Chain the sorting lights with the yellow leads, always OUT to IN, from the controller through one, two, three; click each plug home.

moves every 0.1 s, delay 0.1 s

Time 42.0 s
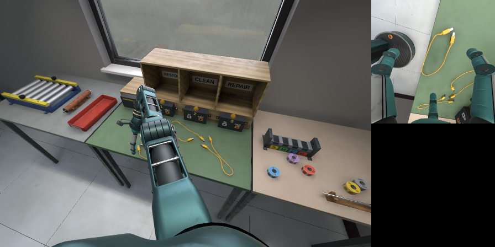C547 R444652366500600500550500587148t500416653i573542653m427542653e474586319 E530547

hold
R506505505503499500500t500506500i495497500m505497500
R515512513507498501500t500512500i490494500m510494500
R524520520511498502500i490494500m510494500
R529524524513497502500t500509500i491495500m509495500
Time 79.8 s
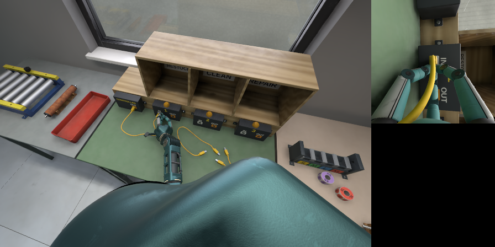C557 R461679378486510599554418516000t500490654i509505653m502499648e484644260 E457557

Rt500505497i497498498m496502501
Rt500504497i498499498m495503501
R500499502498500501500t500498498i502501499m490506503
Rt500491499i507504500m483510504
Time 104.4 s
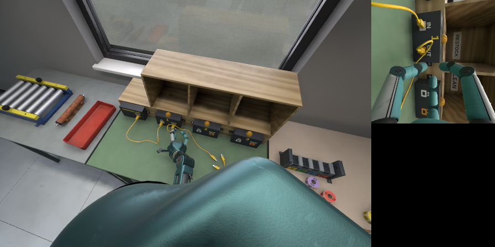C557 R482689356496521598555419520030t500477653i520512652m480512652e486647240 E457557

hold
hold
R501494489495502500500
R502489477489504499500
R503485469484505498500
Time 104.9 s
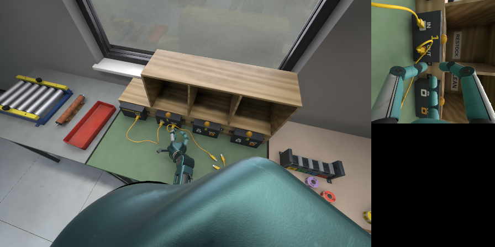C557 R482689356496522597555419521030t500477653i520512652m480512652e486646238 E457557

R503483465482506498500
R504481462480507497500
R504480461479508497500
R505481462479508497500
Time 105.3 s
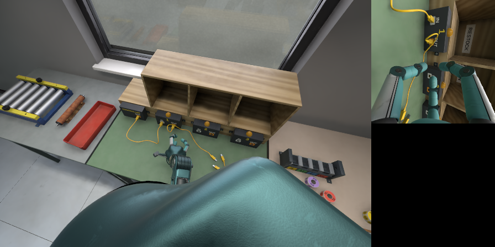C557 R484682340506548587555425538030t500477653i520512652m480512652e485646230 E457557

R504483465480507498500
R503485470483506498500
R502488475486505498500
R501493486492503499500
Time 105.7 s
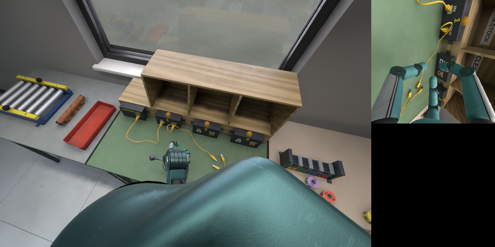C557 R486675324517570569557436551030t500477653i520512652m480512652e486646231 E457557

hold
R500500500
hold
B501500500
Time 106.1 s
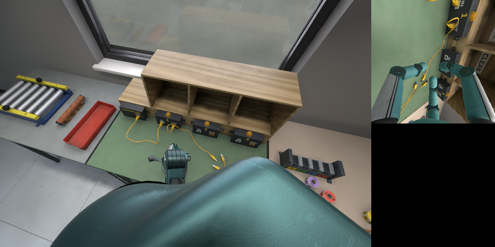C557 R487673320519575563558439554030t500477653i520512652m480512652e486646232 E457557

B510500502
B524500505
B535500508
B536500509
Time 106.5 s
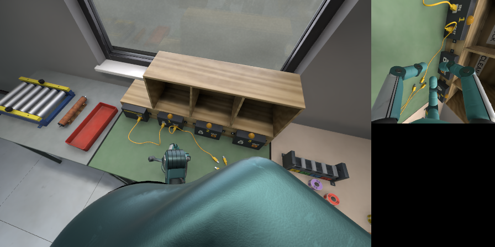C557 R486673320519575564558439554030t500477653i520512652m480512652e486646233 E457557

B526500507
B511500501
B500500489
B498500472
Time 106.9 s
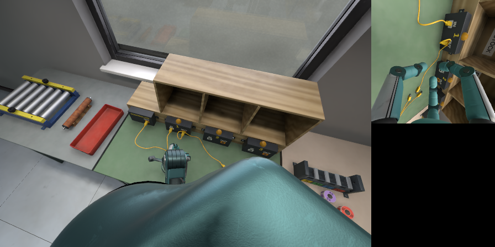C557 R488674319520575563557439555030t500477653i520512652m480512652e489646230 E457557

B499500456
R499501503 B500500444
B500500435
B500500430
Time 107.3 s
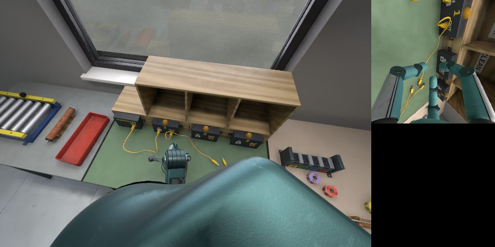C557 R487673320519575564558439554030t500477653i520512652m480512652e486646232 E457557

B500500428
B500500431
B500500437
B500500447
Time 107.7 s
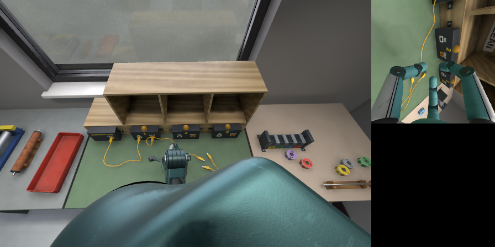C557 R487673320519575564558439554030t500477653i520512652m480512652e486646233 E457557

B500500459
B500500474
B500500489
R500499499
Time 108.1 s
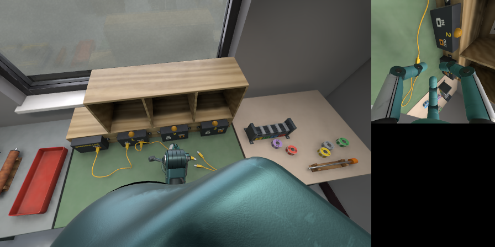C557 R487673320519575563558439554030t500477653i520512652m480512652e487646232 E457557

hold
R499500500
hold
hold
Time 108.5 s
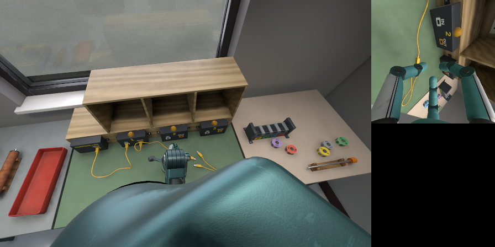C557 R487673320519575564558439554030t500477653i520512652m480512652e486646232 E457557

hold
hold
R505511506496504496500
R509522514491508492500
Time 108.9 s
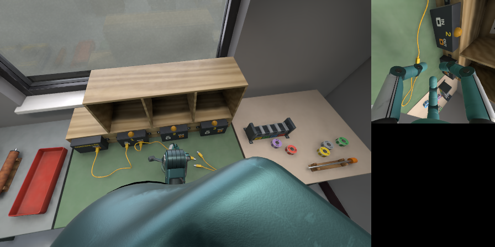C557 R487673320519575563558439554030t500477653i520512652m480512652e486646232 E457557

R512530520487511490500
R514535521484512489500
R512540520482512488500
R510541518481512488500
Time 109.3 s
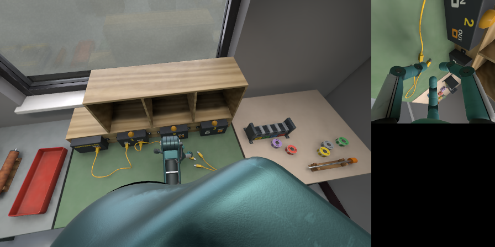C557 R493688327541581542557441557030t500477653i520512652m480512652e486646247 E457557

R507536513480511488500
R504530507480509489500
R503520503481508489500
R505509500481507488500
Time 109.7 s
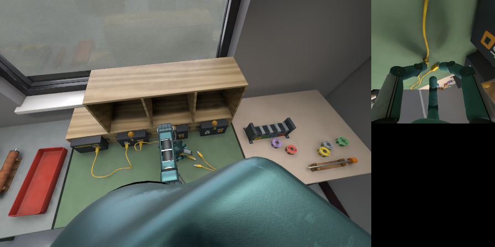C557 R496702332560579510557449564030t500477653i520512652m480512652e482642269 E457557

R505499497483505489500
R505494496485503490500
R504494496490502493500
hold
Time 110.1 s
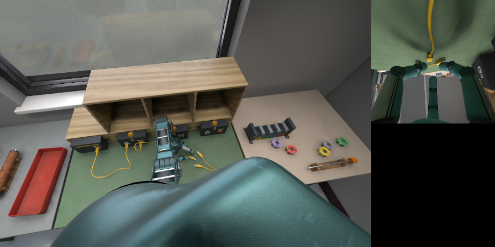C557 R499701330573568488553455572030t500477653i520512652m480512652e478633287 E457557

R500500499499501500500
hold
hold
R501502500500499501500
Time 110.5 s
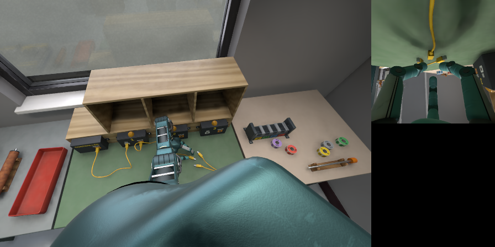C557 R499701330573567486554456572030t500477653i520512652m480512652e477631290 E457557

R503509499498499505500
R506517498497499509500t500503500i498499500m502499500
R506518498497499510500t500502499i497498499m502499499
R504515499498499508500t500506498i492495497m507496497
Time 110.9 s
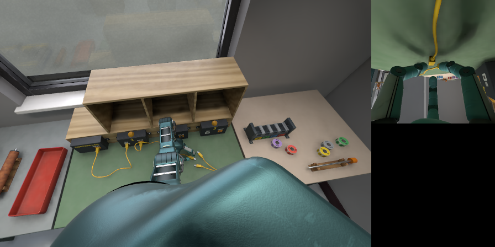C557 R501706329567572485556463574029t500478653i520511652m480511652e479630291 E457557

R502510500499499504500t500504500i497498500m503498500
R500506499i497499501m502499501
R499503500t500502501i499499502m501500502
Rt500503501i497498501m503499501
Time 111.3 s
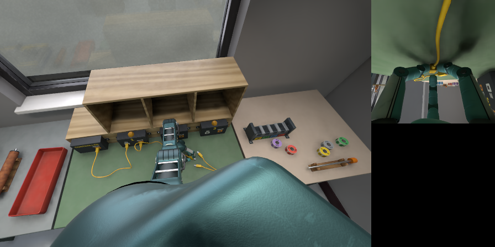C557 R501710329564576484557467575019t500483652i516509652m484509652e481629294 E457557

Rt500499501i501500500m504498500
Rm504497500
Rt500498500m504497500
Rm504498500
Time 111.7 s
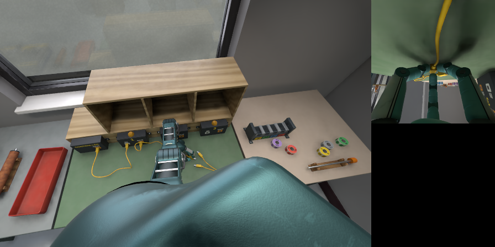C557 R501710329564576484557467575016t500484652i515509653m487507652e481628294 E457557

Rt500501500i498499499m502499499
R500502500t500505498i493496497m507496496
hold
hold
R500492502503499499500
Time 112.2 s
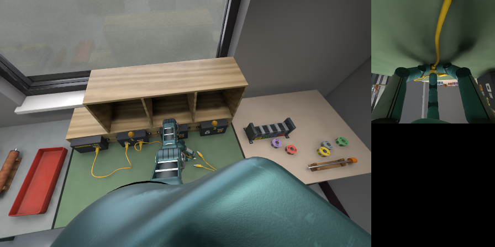C557 R501710329564575484557467575014t500485652i514508652m488507653e480628294 E457557

R500484504506498498500
R499484505510495499500t500505498i493496497
R497488507514491502500t500507497i492495496
R493490509517487506500i491494495m503498498
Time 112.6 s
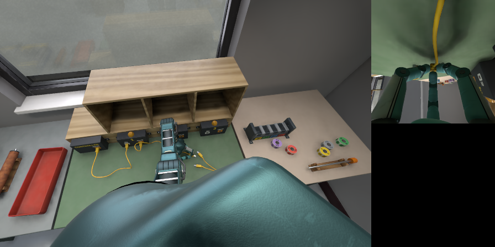C557 R501705331565576493554460574009t500485652i514508652m494504650e481634285 E457557

R489489511519484509500t500509497i490494495m504497498
R483484512519483511500t500509496i489493494m505497497
R478477512519484513500t500510495i488492493m505497497
R475472512519484514500t500511494i487491492m505497497
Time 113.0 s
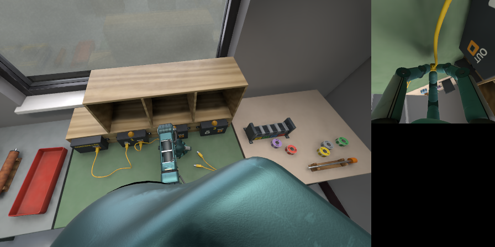C557 R494699337550581532543446572007t500486652i513508652m495503649e482642268 E457557

R473471511519484514500t500512494i486490492m505497497
R474471511519483514500i485489491m506496497
R477472510518483513500t500513493i484489490m507496496
R482474507518483513500t500514492i483488489
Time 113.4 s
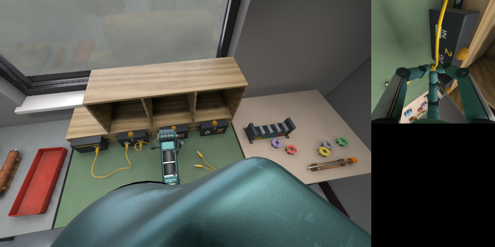C557 R484688342525577559540436566006t500486652i513508652m496502649e484645256 E457557

R488478504518482513500i483488488m507496495
R493480501519481513500i483487488
R496482499519481512500i483487489m506496496
R498483498518482512500i484487489
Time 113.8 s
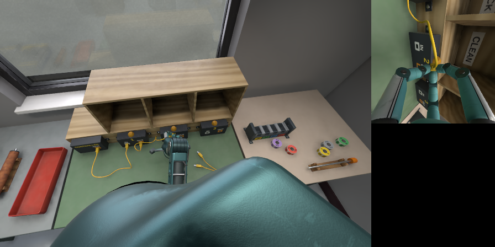C557 R476676345488556582536426556006t500486651i513507651m496502649e486646245 E457557

R498484499518482512500i484487488
R497484499518481511500t501510495i489489493m500499500
R497484499519481511500t501510495i489489493
R497483500519481512500i489489492
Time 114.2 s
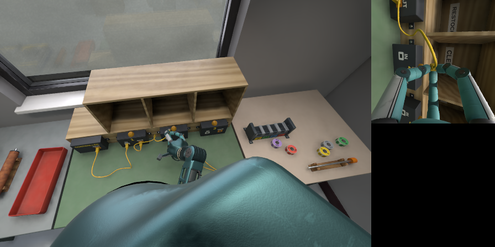C557 R475668344457529585536418546006t500486652i513507651m496502649e486646240 E457557

R497484500517483511500t501511494i489488492
R498490500511489507500t501511494i489488492m500499500
R499496500t501511494i489488492m499500500
Rt501511494i489488492
